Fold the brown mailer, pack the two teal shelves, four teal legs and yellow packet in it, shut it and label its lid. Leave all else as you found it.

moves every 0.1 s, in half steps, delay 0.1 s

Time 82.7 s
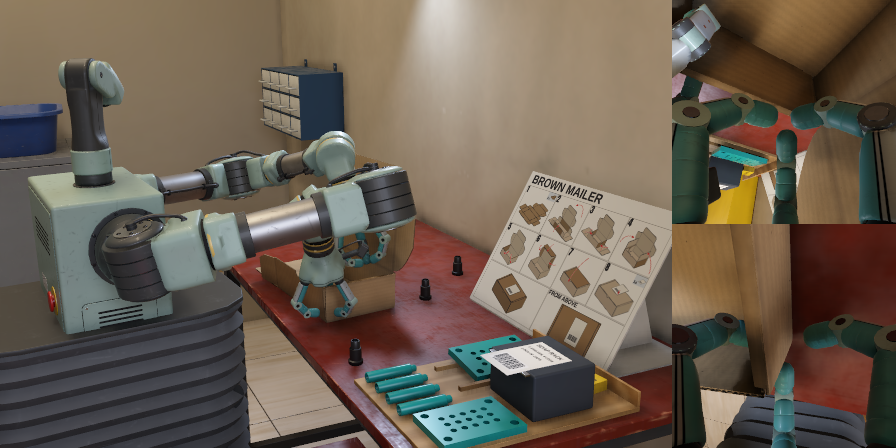C516 R491648615508596528490529405035t500474633i522513632m478513632e513572537 L511629632525594478504522597016t500515632i515494632m485494633e440593681

R494422485 L440482568502466515500i503497500
R494418485498502501500t500499500i501500500m499501500 L438486571502466515500t500504500i503497500m497497500
R499422494498514504500 L438486571504466514500t500504500i503498500m497498500
R504436507496530509500t500497500i503501500m497501500 L438486571504466514500t500504500i503498500m497497500
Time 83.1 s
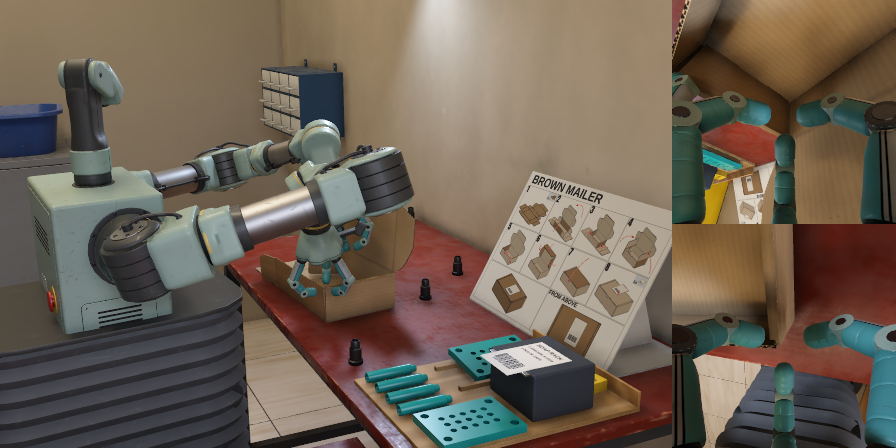C516 R490634612508596527488528405036t500474633i522513632m478513632e511563533 L500626645520597484481520596027t500521632i519490632m481490633e430588690

R512458528494556517500 L437486570505466513500t500504500i503498500m497498500
R517478545490578522500t500496500i503502500m497502500 L437488570504466514500t500504500i503498500m497498500
R523492559487592526500i503502500m497502500 L436492568503470512500t500505500i504497500m496498500
R523496563486600524500t500497500i503502500m497502500 L433498567502474511500t500503500i502498500m498498500
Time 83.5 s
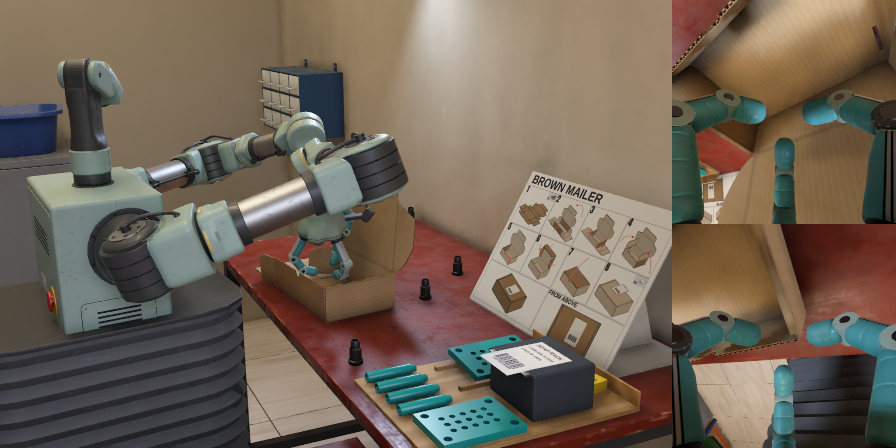C516 R493628619506598520449520416043t500470632i526515632m474515632e510561540 L489624657516598490461516591036t500526632i523487632m477487633e421585696

R523498563487602521500t500497501i503502501m497502501 L429504565501480509500t500505500i504497500m496497500
R523496563485602518500t500497503i504502504m496502504 L426508564498484508500t500503500i502498500
R525498562485602514500t500497503 L425512562498488508500t500505502i505497502m495497502
R524502560484600512500t500497503i503502504m497502504 L425516562495488508500t500504503i505497504m495497504
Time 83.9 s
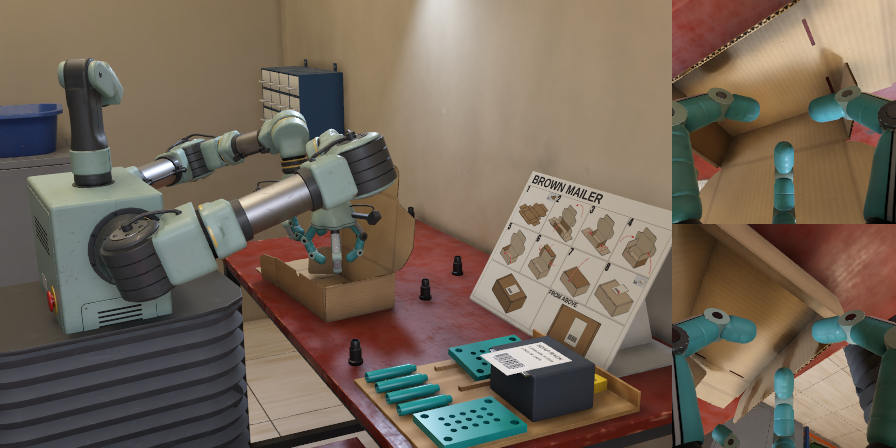C516 R497628630502600508409505460053t500466635i530517636m470517636e506563555 L477625669512599490451515586045t500531633i526485633m473485633e408586703

R520520551486586508500t500498502i501501502 L424516561497488506500t500505505i505497505m495497505
R516542539489568504500 L424516561497488506500i504498504
R511576523494540501500t500499501 L424514561497490506500t500505506i504498505m496498505
R507600512 L428516559497490506500t500502503i502499503m498499503
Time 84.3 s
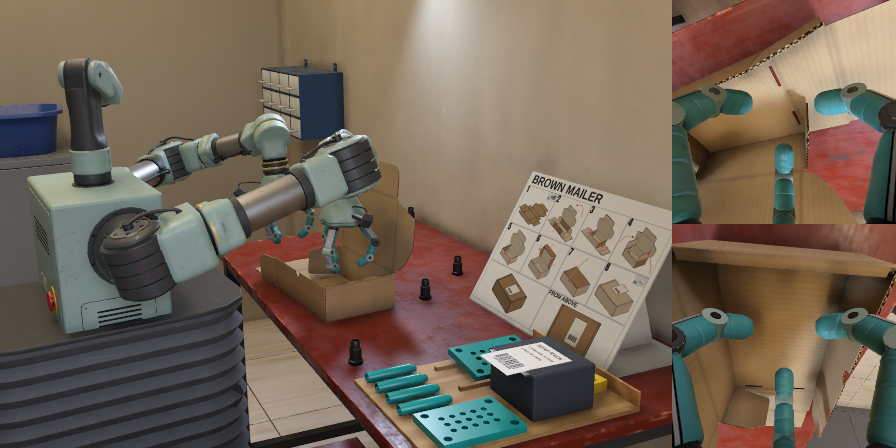C516 R500633637500600500400500500056t500465637i531518637m468518638e502565565 L465628679510599489445514582056t500536637i532482638m468482638e397587706

R504608502 L437524551497488506500t500505506i504498506m496498506
R501596502502500499500 L450534541497486506500t500502502i501499502m499499502
R500572500 L468546528499486505500t500507505i505497505m495497505
R499552498 L485554518500484504500t500502501i501499502m498499502
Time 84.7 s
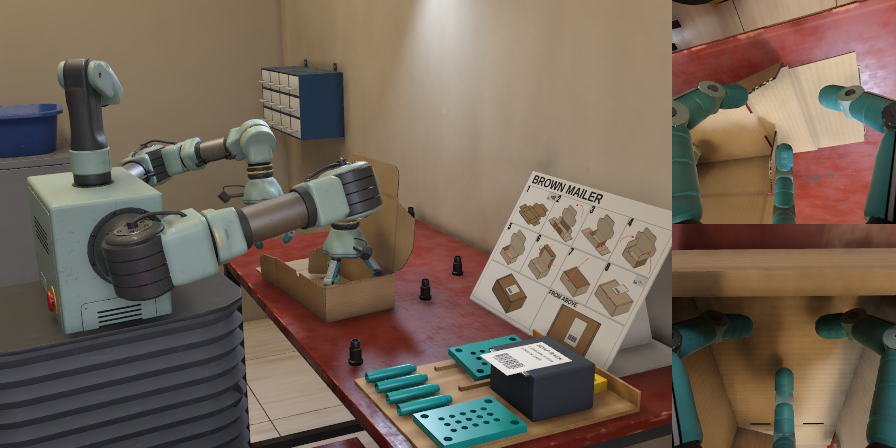C516 R501650638500600499400500505056t500464638i531518637m468518638e502577569 L455633688507599487439514578065t500540643i536480643m465480643e385589709

R499532498 L501552513501486502500t500507503i505497503m495497503
R498530497 L515544514501486502500t500504502
L534528519501488502500t500507501i506497501m495497501
Rm500499502 L551512523502490503500t500501500i501499500m499499500
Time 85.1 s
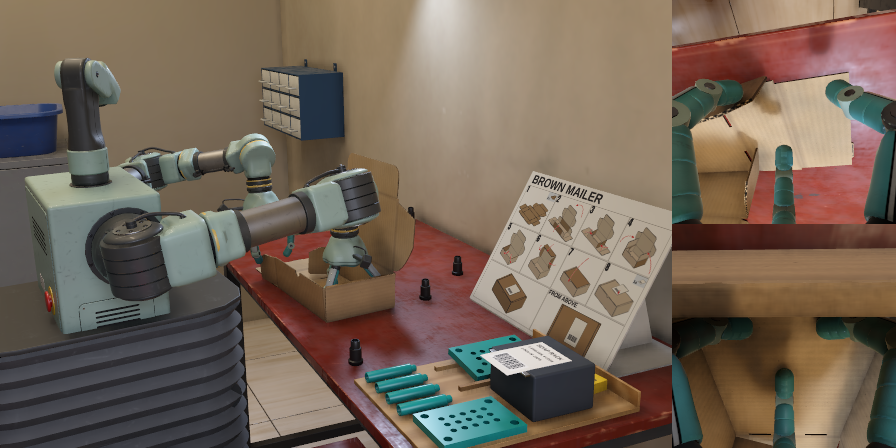C516 R501653639501600501400501505056t500464636i532518636m469519636e503580569 L456642691506599488431513572079t500548647i541476646m459476646e384595709

Rt500499502 L559500526502492503500t500505500i505497500m495497500
Ri499500503 L561494525505494504500
L559492514506500503500t500506500i506495500m494497500
Rt500499503m499499503 L557488499508508502500m497498500
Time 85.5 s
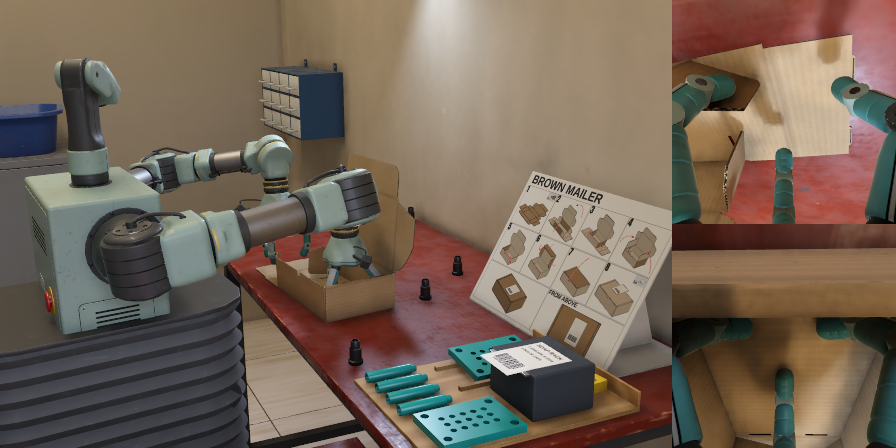C516 R501653639501600501400501505056t500464636i532518636m469519636e503580569 L464642695505599490429511569089t500552647i547474646m455474646e391594708

Ri499500504 L553488476511520503500t500503500i503496500m497498500
L548486460514530504500t500502500
Rm499499503 L542488445514538504500
L534490440512538505500i501497500
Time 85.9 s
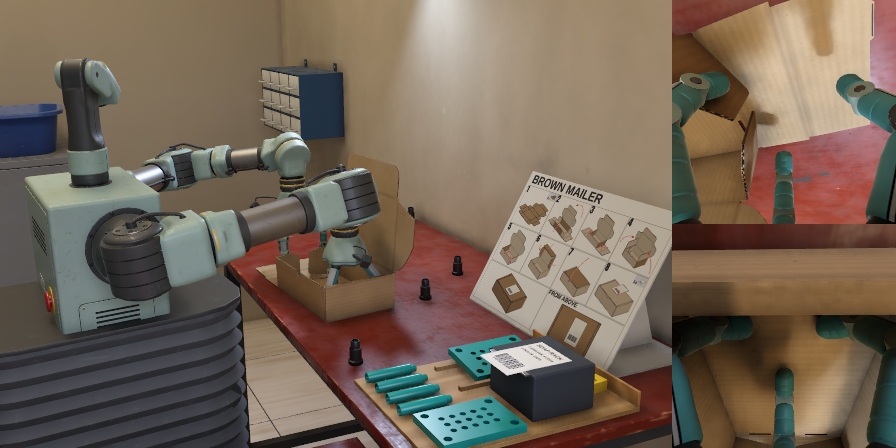C516 R501653639501600500400501505056t500464637i532518637m469518637e503580569 L473641691502600496438505578096t500556646i550472646m452472646e402591705

L529496439509528504500i500498500
Rt500500502i499500504 L528498442504516502500
Rt500500501 L528500444500510500500
L530500445500506500500
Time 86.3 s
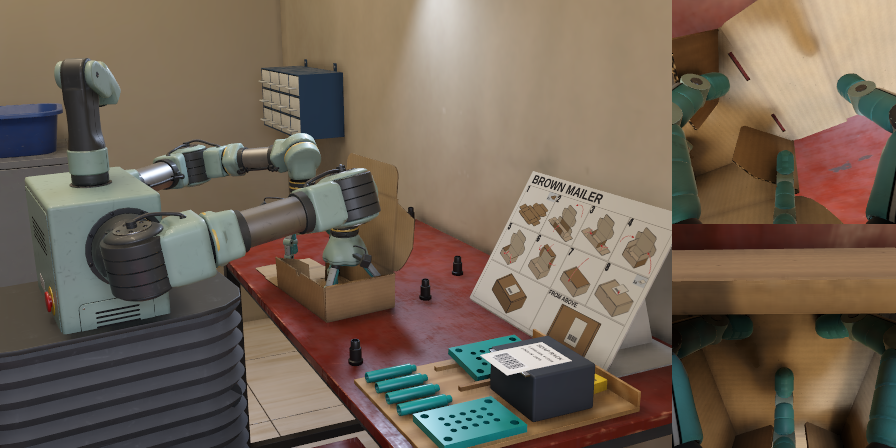C516 R501653639501600500400501505056t500464637i532518637m469518637e503580569 L478640682500600500451500587095t500556646i549472647m452474647e411589702

Rm498499503 L529500446500506500500i500498500m499497500
L526500450
L521500460m498498500
Rt500501500i500501503 L513500474500502500500i501500500
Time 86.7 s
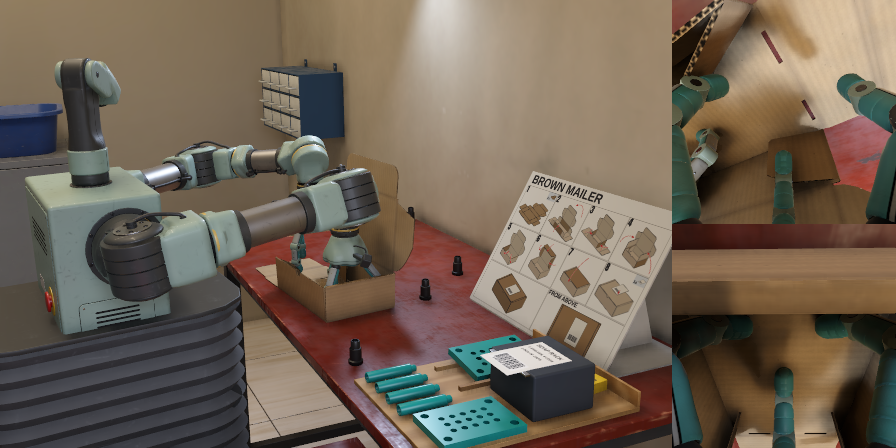C516 R501653639500600500400500505056t500464637i531518637m469518637e502580569 L483640673500600500454500589096t500556646i549470647m453472647e417589699

L503498494m498499500
L493492516i500501500m500501500
L481484539t500496500i495504500m505504500
L473476553t500491500i489508500m511507500
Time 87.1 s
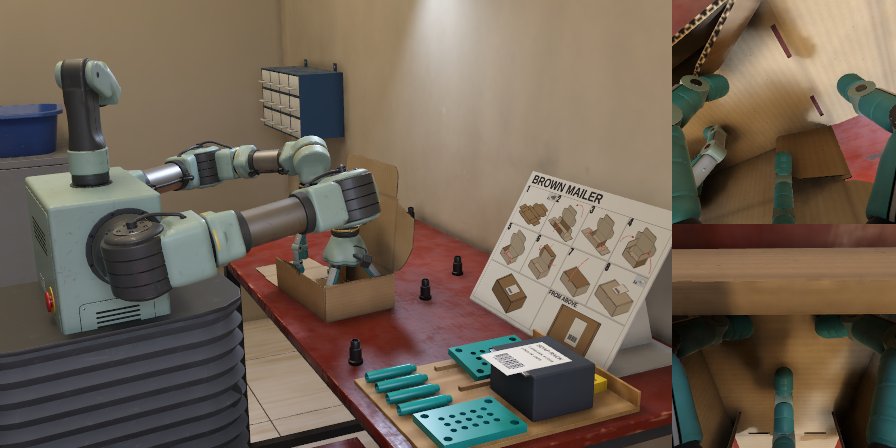C516 R500653639500600500400500505055t500464637i532517637m469518637e503580569 L483639672500600500454500589096t500556646i548471647m452472647e419589698

Ri500502503 L470474559496500498500t500483499i480513498m521513497
Rm497500502 L471472557494500497500t500480497i478514495m522513495
L473472553494500497500t500503500i505497500m494497500
L474472550494500497500t500507501i510494502m489494502
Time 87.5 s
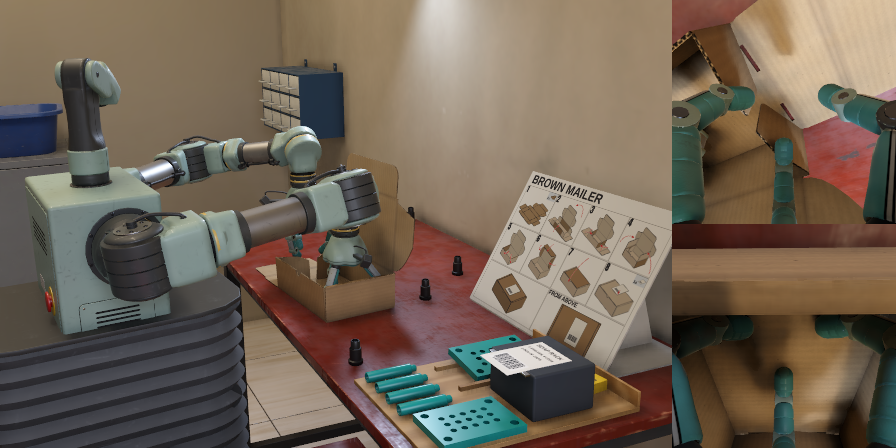C516 R500653639500600500400500505055t500465636i532518637m469518637e503580569 L477635683502600497454503589053t500538645i529484644m472484644e410586702

R500530496m497501503 L475476547494500497500
Ri500503504 L476480546494500497500t500500501i502499501m498499501
L480488542494500497500t500498500i499501500
L483496538t500496498i496502497m504502497
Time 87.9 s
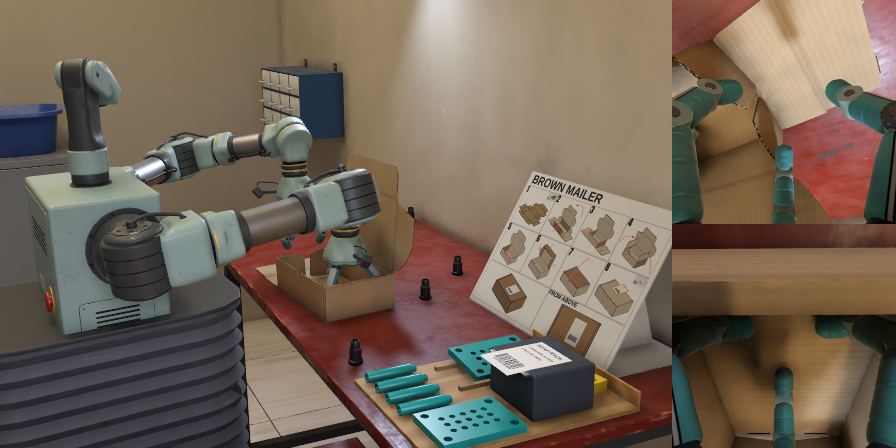C516 R501653639500600500400500505055t500465636i532518637m469518637e503580569 L474631690503600494454507589075t500546647i540477647m461477647e404585704

Rm496501503 L485508534498500497500t500496499i495503499m505503499
L488518530t500489499i486508497m514508497
L488524528498500497500t500496497i497502497m502501497
L489526525t500493498i491505497m508505497
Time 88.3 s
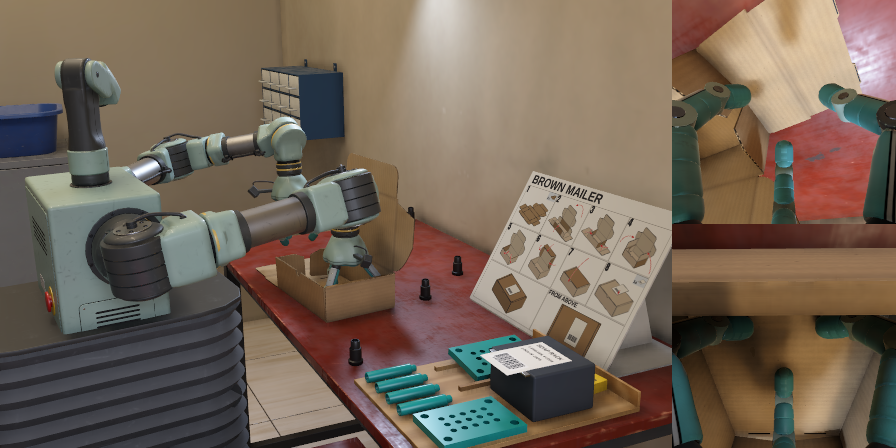C516 R501653639500600500400500505056t500465636i532518637m469518637e503580569 L471633696505600492455509589057t500538645i531482645m469482645e400586706

Rt500501500 L491526524498500497500t500503497i505497497m495497497
L490526522t500500495i502499495m499499495
L490526522500500496500i502499495m498499495
Ri500503505 L488528523t500497494i499501494m501501494
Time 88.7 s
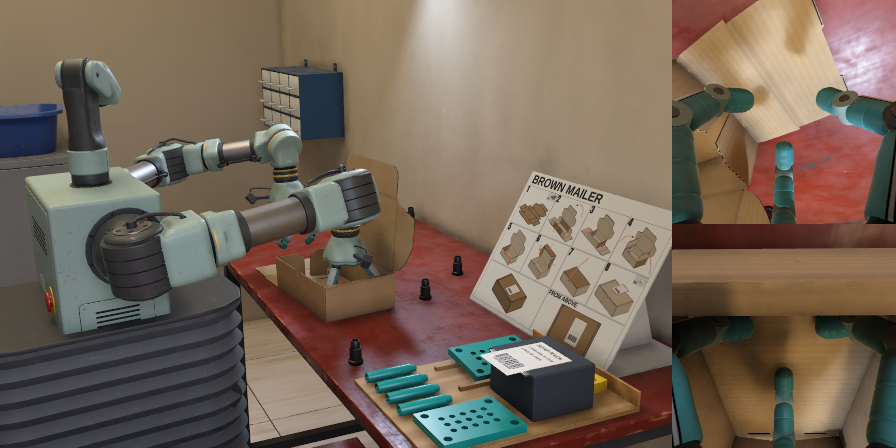C516 R501653639499600500400499505055t500465636i531518637m469518637e503580569 L469638700507599491455511589056t500537640i531482640m469482640e396589707

Ri500504505 L489528525i497502494m503502494
Rm496501504 L489528525499498498500t500495495i497502495m504502495
L491528524499498498500t500493496i496502497m504502497
Rm496502504 L491526524500500496500t500491497i496502499m504502499
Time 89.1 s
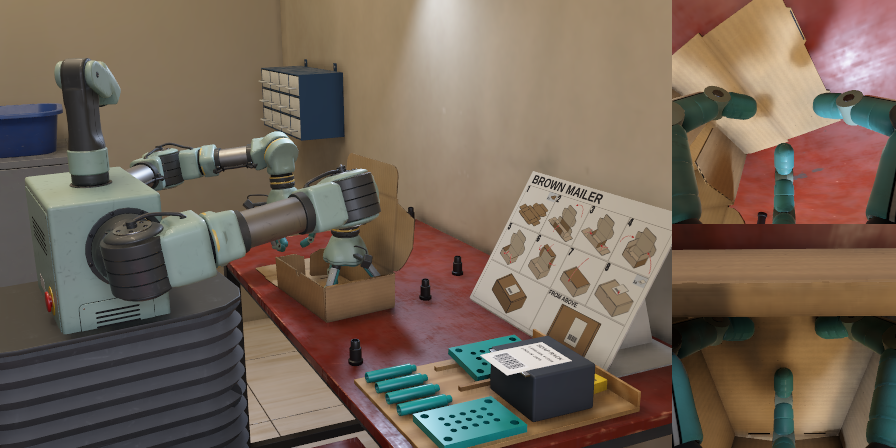C516 R501653639499600500400499505055t500465636i531518637m469518637e503580569 L467643705509599490455512588046t500531634i527484633m473484633e392592708

L491526524t500494499i495502500m504502500
L490524522500500496500i496502500m504502500
L492520518t500502500i496502500m504502500
Ri501505505 L495514512t500498500i499501500m501500500
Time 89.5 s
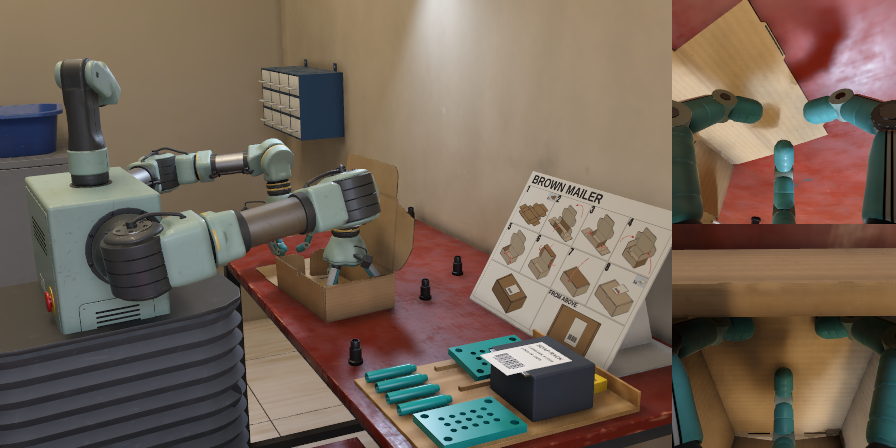C516 R501653639499600500400499505055t500465636i531518637m469518637e503580569 L466647709511599490455514588037t500526633i523486633m477487633e390594708

Lt500495498i497502498m503502498
Lt500499499i498501499m502501499
Rt500500499 Lt500497498i493504497m507504497
Lt500501500i499501500m501501500
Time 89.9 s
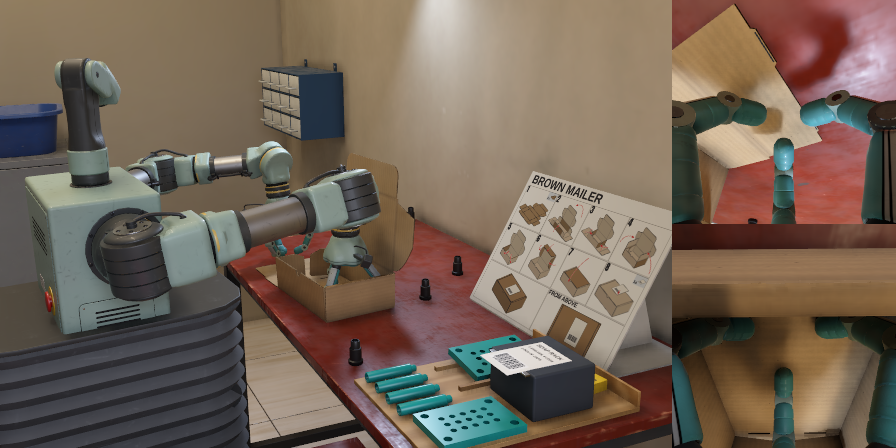C516 R501653639499600500400499505055t500466636i531518637m469518637e503580569 L465649710511599490455514588031t500524631i520488631m480488631e389595708

Rt500499500m495503504 Lt500501501i502499501m498499501
Rt500498502 L500498500
Ri501506505
L499502498m499500501
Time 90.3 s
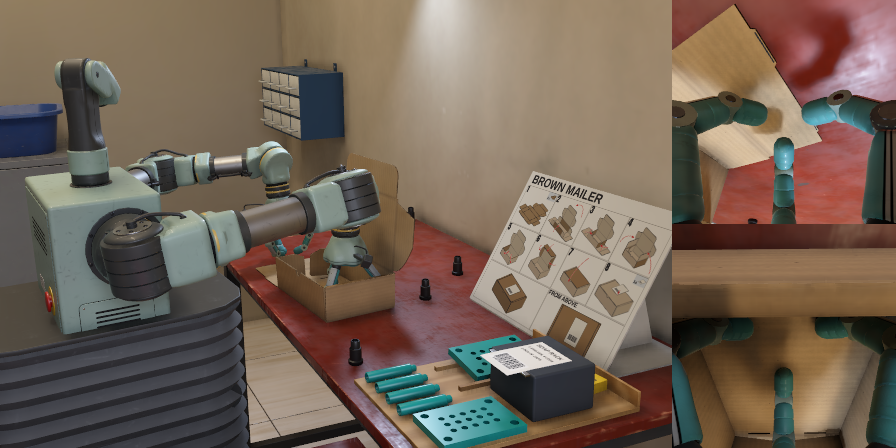C516 R501653639499600500400499505055t500465637i531518637m469518637e503580569 L465649710511599490455514588032t500524632i521488632m479488632e389595708

L501508497
L500518496
Rt500498501i502506504 L499528494
L497532490
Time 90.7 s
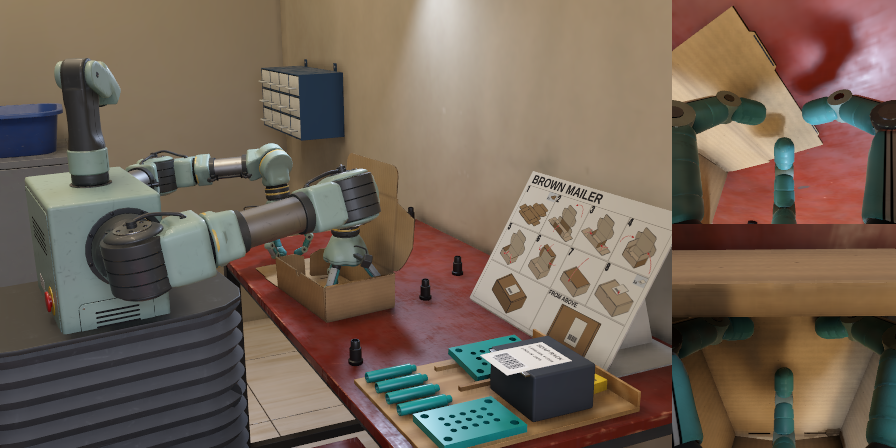C516 R501653639499600500400499505055t500465637i531518637m469518637e503580569 L465650710511599490455514588033t500525632i521488632m479488633e389596708

L498526492
Rt500497502 L500518493
L503508494
L505508488t500500501i500500501
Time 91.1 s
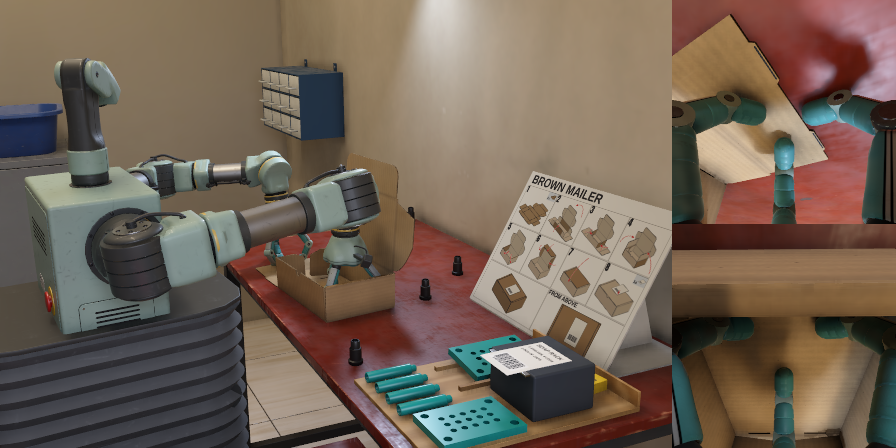C516 R501653639499600500400499505055t500465637i531518637m469518637e503580569 L465654709511599490455514588032t500524631i521488631m479488633e388598708

Rt500496502 L507506484t500500502
L509502483496500500500
L506494487491500496500i501499502
L505484492484500493500t500500502i501499502
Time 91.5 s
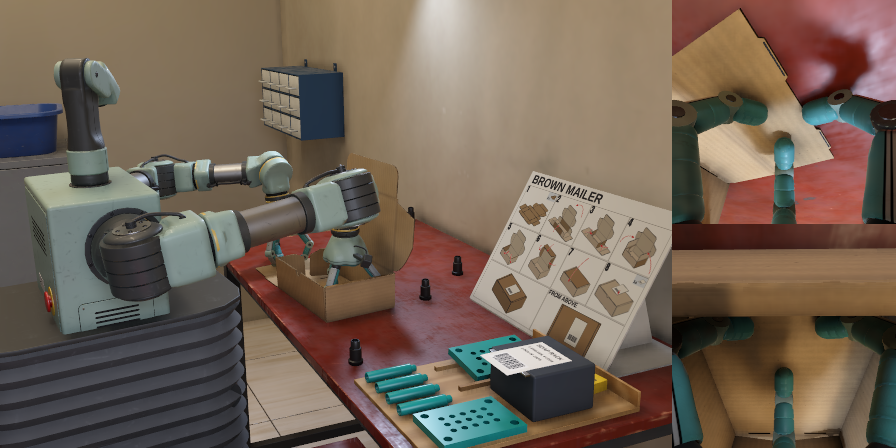C516 R501653639500600500400500505055t500465637i531518637m469518637e503580569 L465654707511599490455514588033t500525632i520488632m479488633e389598708

Rt500495502 L502474496480502489500t500498501i500499500
Ri503506505 L501464497473502486500
L503456494469502483500t500495498i500500499
Ri503507505 L507454489468500484500
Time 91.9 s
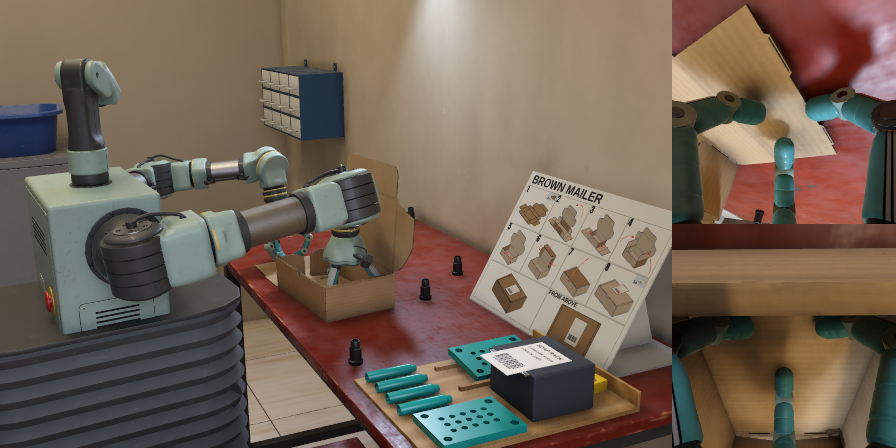C516 R501653639500600500400500505056t500465637i531518637m469518637e503580569 L465649707519595476457530585035t500528635i521487633m479488633e386598708

Rm494503503 L511452480470500485500t500494497
L516452468478502490500t500493497
Rt500496501 L524450454486502492500t500492497
L529456446t500492497
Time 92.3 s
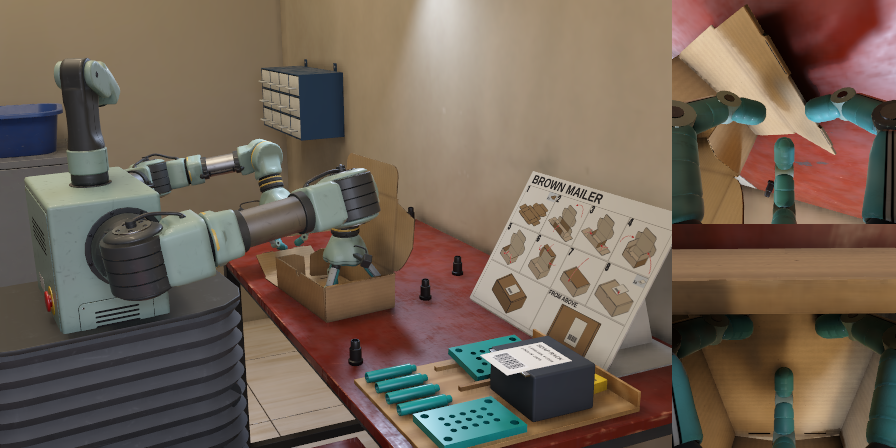C516 R501653639500600500400500505056t500464637i531518637m469518637e503580569 L467642705525590465459543580034t500527633i521488632m479488633e385598709

L529468443
Rt500497501 L521484457500506500500t500499501i501500500m499499500
Rt500498501m494503503 L507492477505512497500
L495498499515528494500t500506503i503498500m497498500
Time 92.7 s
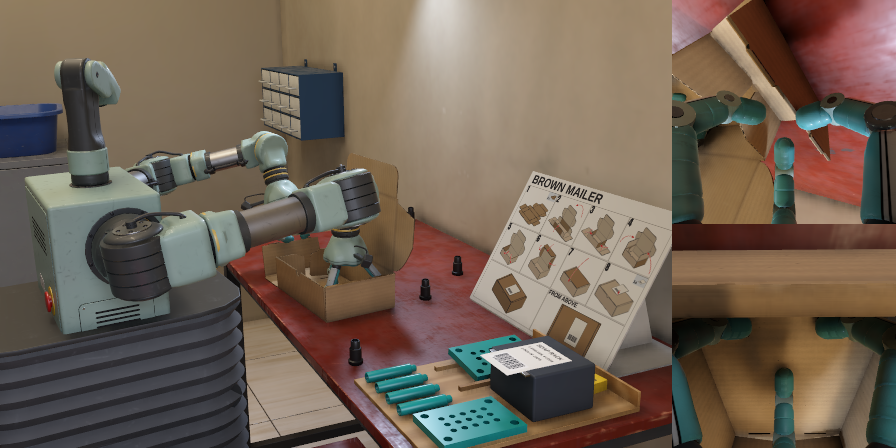C516 R501653638499600500400499505057t500463637i531518637m469518637e503580569 L471636697525589463461544581030t500519629i521488632m478488633e388596708

L481500516524546490500t500508503
Rt500499501 L473504525532564488500t500511504i504497500m496498500
Ri504507504 L467506531536574486500t500510503m497498500
L465518535534582487500t500506501i504498501m496498501
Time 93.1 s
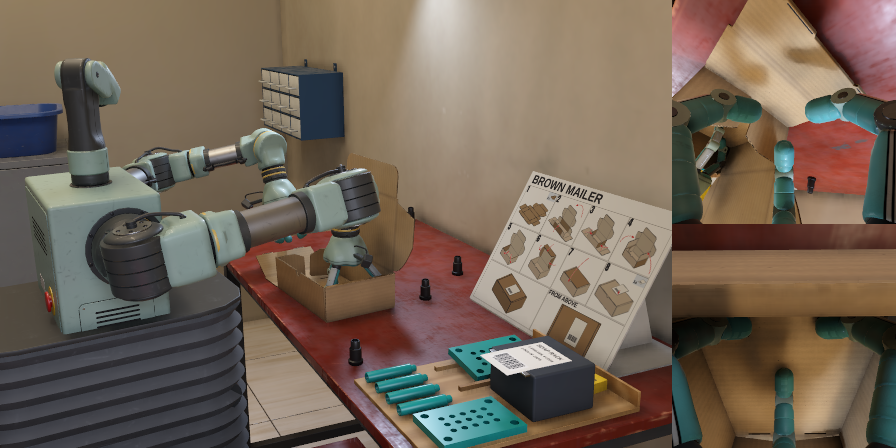C516 R501653639499600500400499505057t500463637i531518637m469518637e503580569 L467636699521593470487533593041t500529633i525485632m475486633e387594708

L461534537531590489500t500502500m497498501
L464552533524590490500t500501501i503498502m497498502
Rt500499502 L470564527518580492500
Ri504506505m494502504 L480562517510560494500
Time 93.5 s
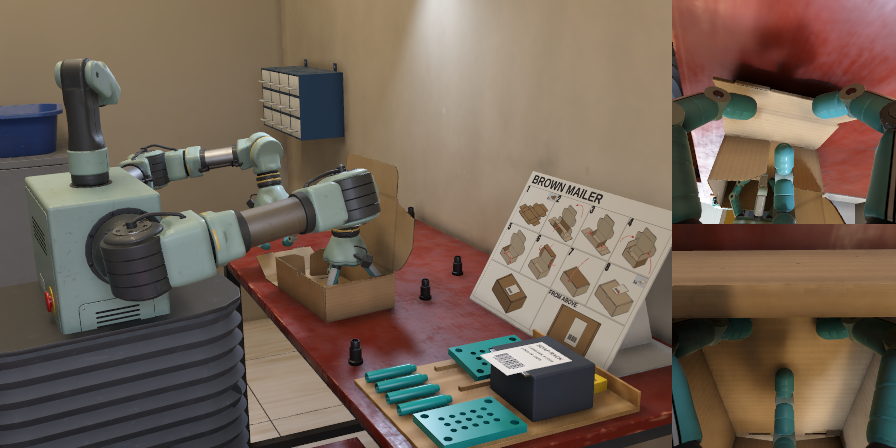C516 R501653639500600500400500505057t500464637i531519637m469519637e503580569 L460644706514596477543515589050t500534635i528483634m471483634e383593709

Rt500500502 L491554505504536495500
L497536495i501500501
L501518486
L499504470499502498500
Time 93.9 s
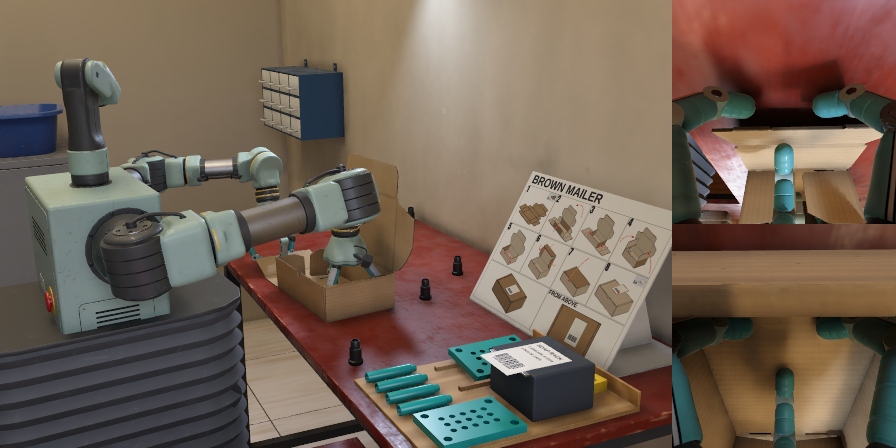C516 R501653639500600500400500505057t500464637i531519637m469519637e503580569 L459652707512597477557513581051t500534635i529483635m471483635e383595709

Rt500499501 L499498454498500497500
Ri505505505m493501504 L497498439496500498500m499500501
L496498430495500499500
L496498426495500499500t500501500
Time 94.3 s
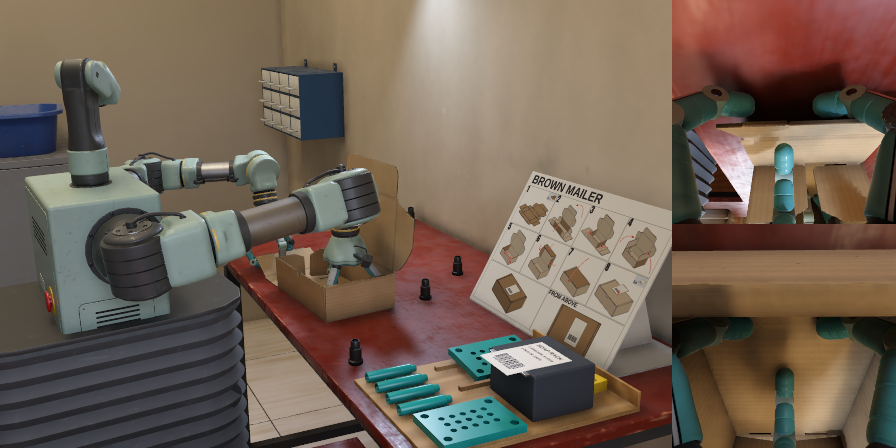C516 R501652639500600500400500505057t500464637i531519637m469519637e503580569 L458652699513596476557513581052t500534635i529483635m471483635e381596709

Rm493501503 L495496424495500499500
L495490436495504496500t500501501i501499502m499499501
Rm493500503 L495478456497514490500
Ri505505504 L495466475501526481500t500502503i502499503m498499503
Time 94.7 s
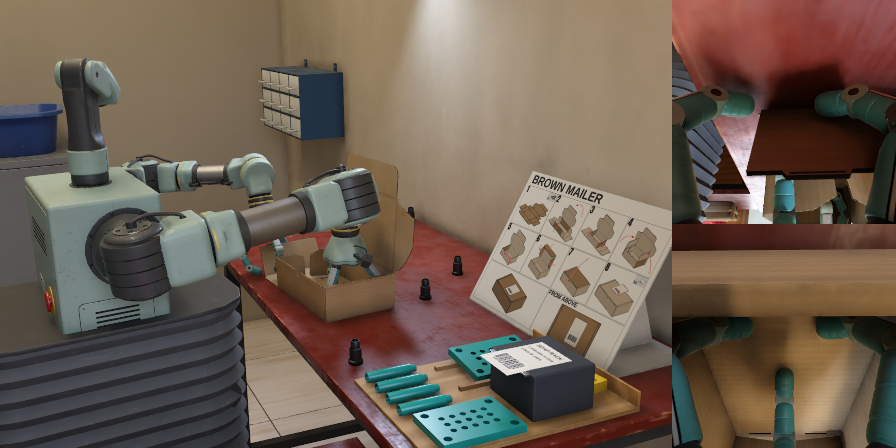C516 R501652639500600500400500505057t500464637i531519637m469519637e503580569 L457651687515595473558514580054t500536636i530482636m470483636e379598709

L493458483507538468500
Rt500500501 L493456476517546458500t500500502i502499503m498499503
L495462468526548450500t500497499m499499502
L498470464531542454500i502499502m499499502
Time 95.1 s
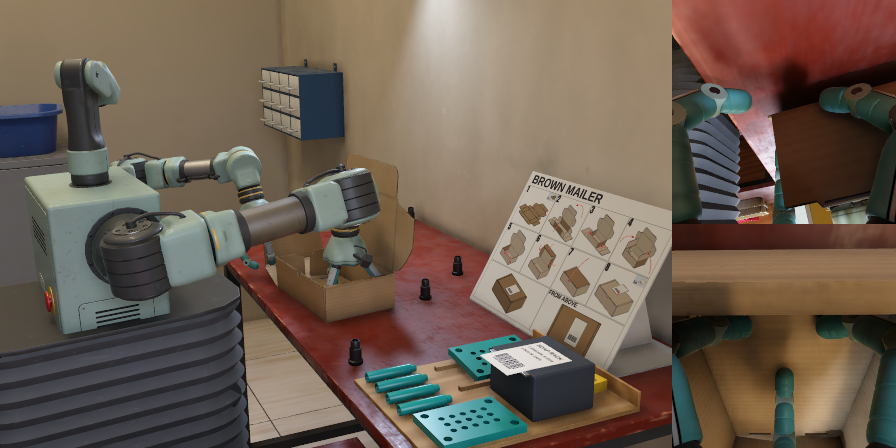C516 R501653639500600500400500505056t500464637i531518637m469519637e503580569 L456643684530592475576492564061t500540639i533481640m467481640e370596709

L499480466529532462500t500494497
L499488475521522476500t500493498
Ri505504505 L500494484511512487500t500493498
Lt500494499
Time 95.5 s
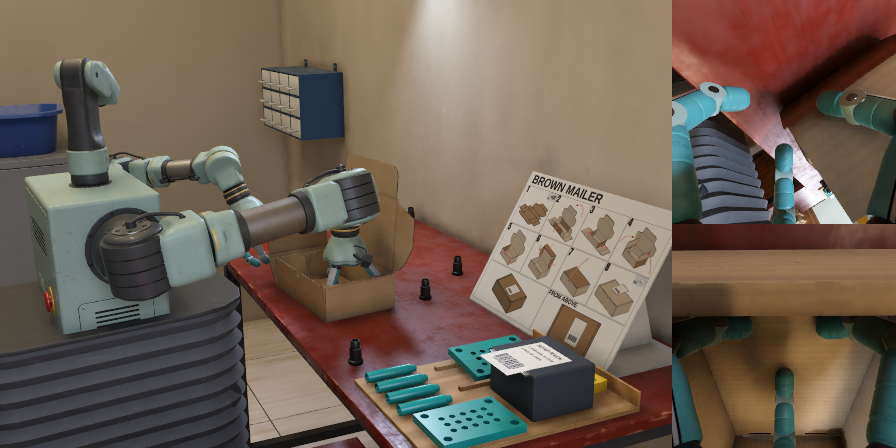C516 R501653639500600500400500505056t500464637i531519637m469519637e503580569 L456640680543589482581471551060t500537637i534480641m466481641e365596709

Rt500501501 L502500496t500495500
Rm492499503 Lt500497501
Ri506504504 Lt500497501
L502502496501502502500
L505498488507504496500
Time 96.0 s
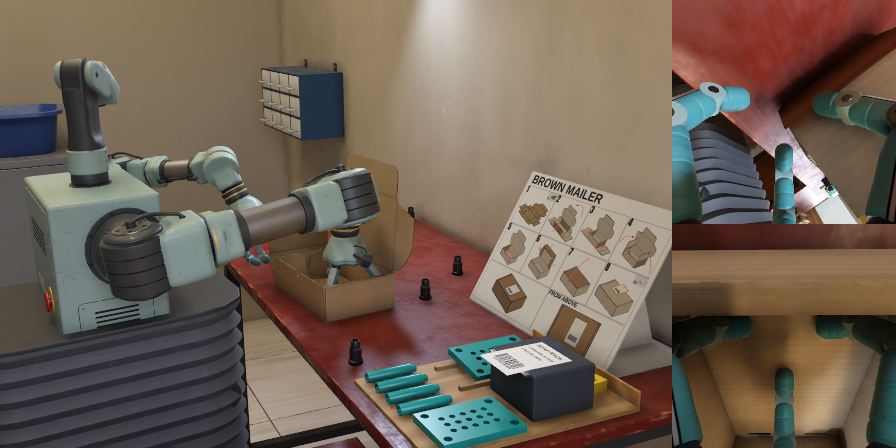C516 R501653639500600500400500505056t500464637i531518637m469518637e503580569 L456640680544588483581469550058t500534638i534480641m466481641e364596709

L509494476514506492500
L515488463522512487500t500498501
L523484456527520487500t500498500i499501499m501500499
L531486461529528490500t500498500
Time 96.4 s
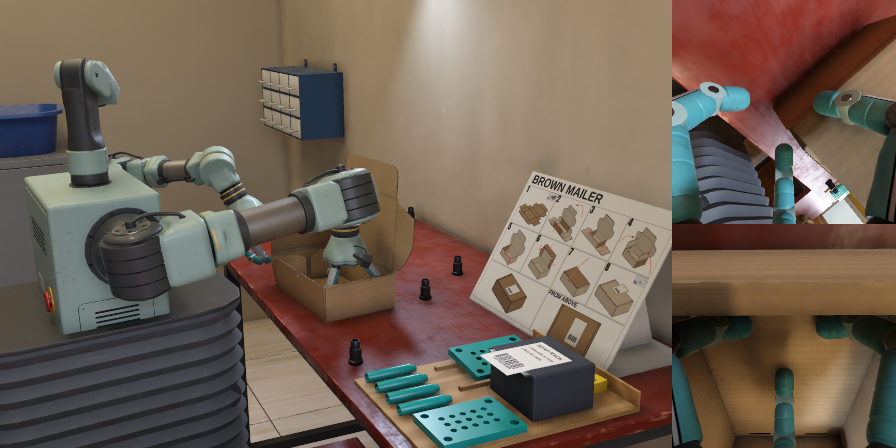C516 R501653639500600500400500505056t500464637i531518637m469518637e503580569 L458638677549587489581460544059t500535639i534480641m466481641e364596709

L534488471526534494500t500498499i497501497m502501497
L532494479526536496500t500501500i498501500m502502500
L525500483524538497500t500499499i493504498m507504498
L517506485519532501500t500494497i488507496m512507496
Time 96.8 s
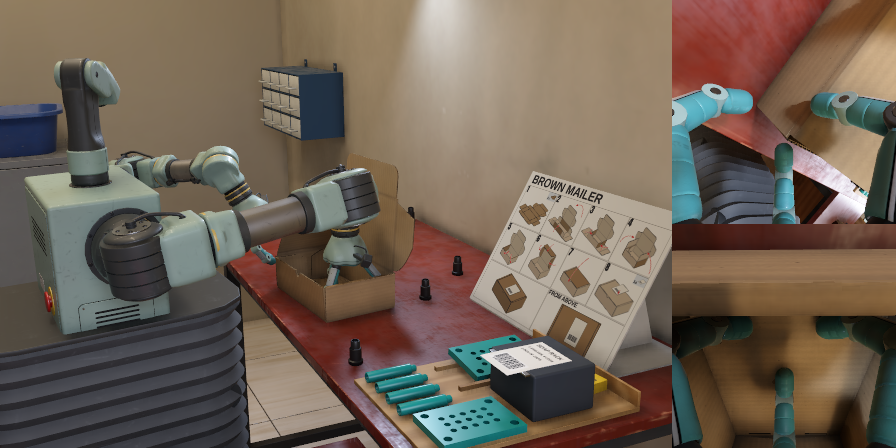C516 R501653639500600500400500505056t500464637i531518637m469519637e503580569 L463637672550586493585452521053t500532637i531482639m469482639e372596709

L513508483515528503500t500490496i482511492m518510492
Ri506504505 L510508482t500491497i487507494m515510493
Lt500494498i493504492m514510488
Rm491499503 Lt500498497i502499496m506507491
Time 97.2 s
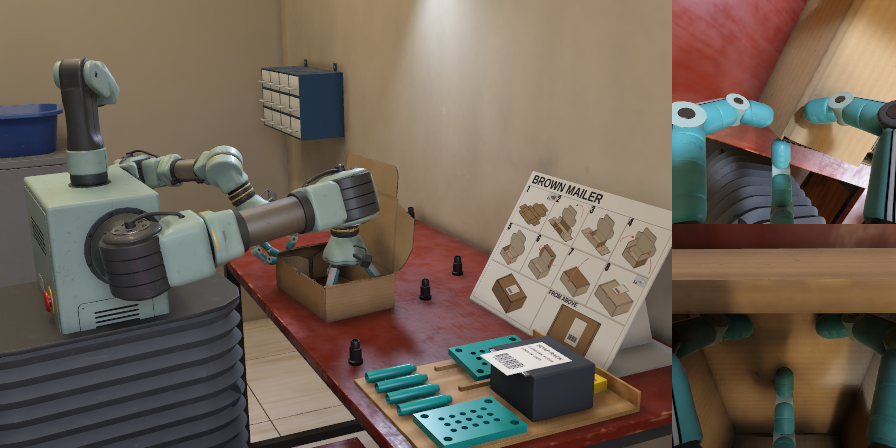C516 R501653639500600500400500505056t500464637i532518637m469518637e503580569 L465636671550586493587450505030t500525632i515491632m478484636e375595709

Lt500501499i508496499m499503495
Lt500501500i508495502
Rt500501500 Lt500499501i504498502m499502500
Lt500497502i500500502m501503501
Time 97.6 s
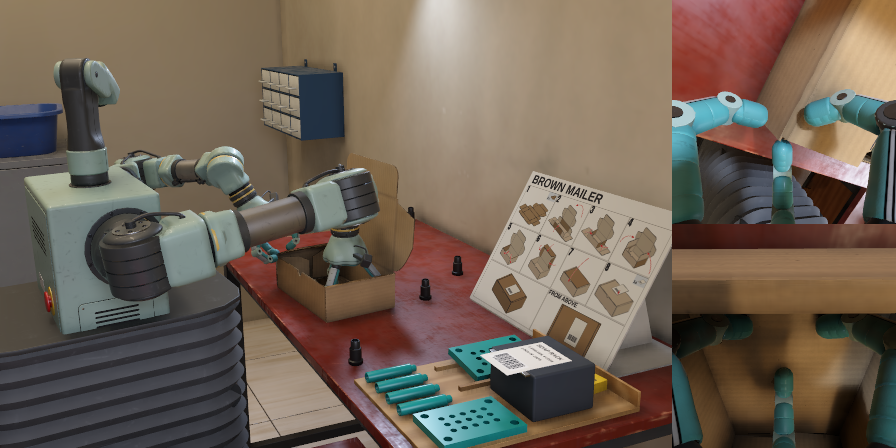C516 R501653639500600500400500504056t500464637i532518637m469518637e502580569 L465637671550587493587451504034t500526630i521488630m479486630e376595709

Lt500498502m501502501
Li500500501m500502501
Rt500501501 L501510495502502503500t500499502
L505514492503504505500t500502502i504498501m497500501
L507518489504508507500t500504502i505497501m495499501
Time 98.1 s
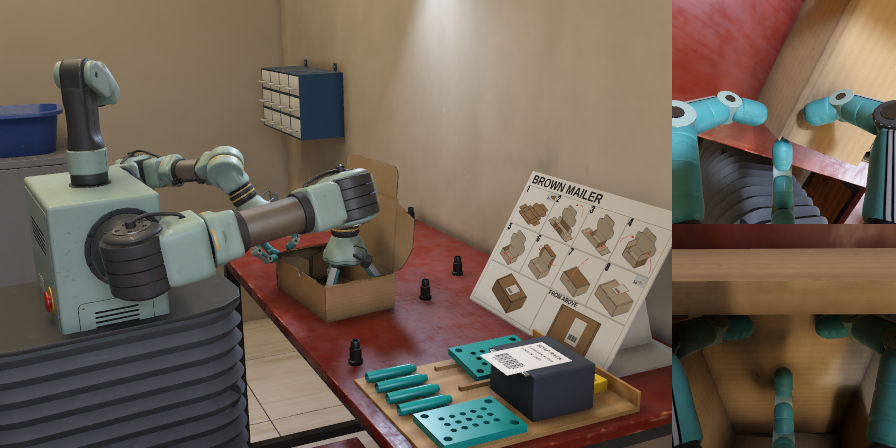C516 R501653639500600500400500504056t500464637i531518637m468517637e503580569 L465637671550587493587451504033t500525631i521488632m479486631e376595709

L509524483506514510500t500505502i506497501m495498501
Rm492500504 L509528481506520515500t500503503i501499500m499500500
Ri506505505 L509532481509526520500t500503504
Rm492501504 L509542483509528523500t500501504
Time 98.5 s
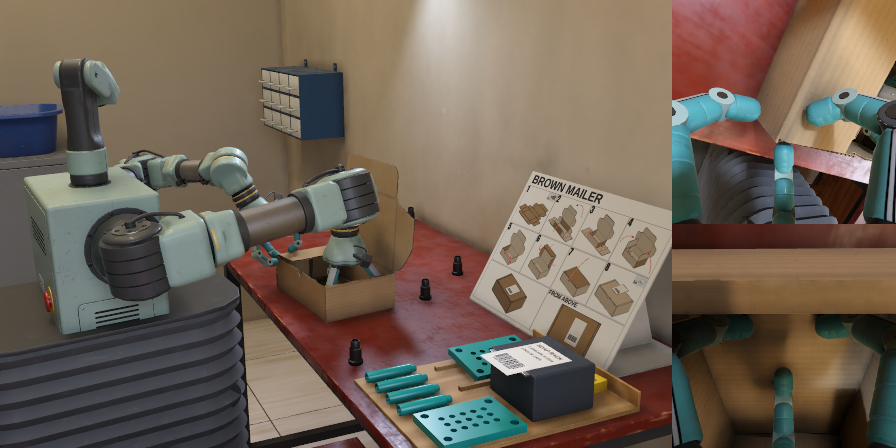C516 R501653639500600500400500504056t500464637i531518637m468517637e503580569 L466638669547588493588453496041t500527629i526485633m475485632e380595709

Rt500501500m492501503 L507548489511530526500t500497502i495503498m504503498e554492494
L504550495511530523500t500496500m504502498
L502554499511528519500
L498546501510522513500t500496499i497502499m503501499
